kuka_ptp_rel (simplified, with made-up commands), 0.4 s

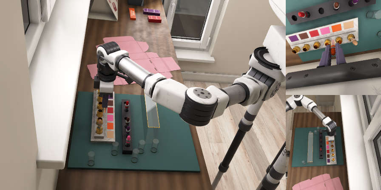R joints -41 98 92 93 82 87 128, 783 -52 932, 0 0 -100, -1 100 0, 13. Torso joints 635. Base. Camera 803 848 1723, -14 -76 -63, -99 7 13

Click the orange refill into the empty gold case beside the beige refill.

PTP_REL {A1 -0.35, A2 -0.96, A3 0.96, A4 -2.64, A5 0.84, A6 -0.62, A7 3.05}
GRIP(0.0)
